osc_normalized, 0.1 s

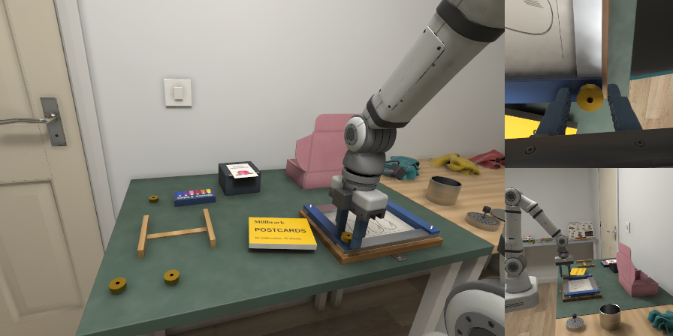R 351 -67 55, 1 -1 -100, -100 9 -1, 40. Camera 28 328 376, 84 -41 -35, -43 -90 4

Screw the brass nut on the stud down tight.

[-0.002, -0.009, 0.000, -0.002, 0.000, -0.028, 0.71]
